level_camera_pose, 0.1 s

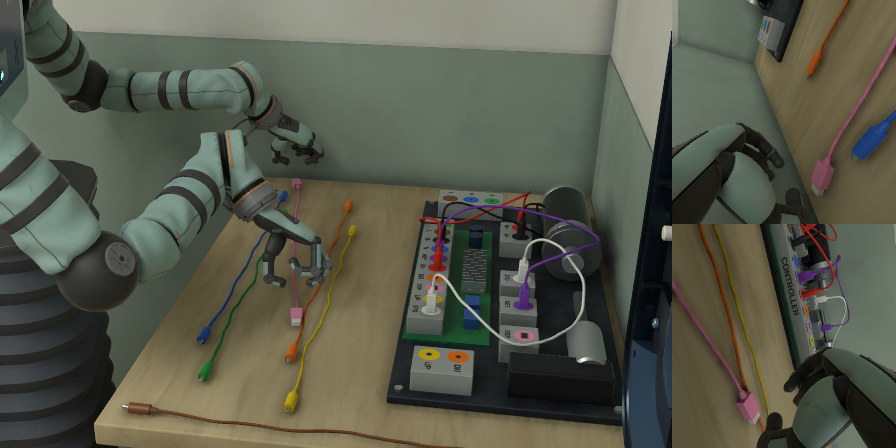R -49 598 1146, 1 89 -45, 100 0 3, 15, tips 14 20 91, 14 59 91, 5 36 62. L -66 600 1646, -1 89 45, -100 0 -2, 16, tips 14 -20 91, 14 -59 92, 6 -37 63. Base. Camera 1484, 0 40 92, 100 -1 0
R488650537501589455600500503015t500500500i500500500m500500500 L483650661499589545400500498016t500500500i500500500m500500500 B500500500

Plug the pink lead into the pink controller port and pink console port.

R488650537501587452600500503015 L483651661498588547400500497016
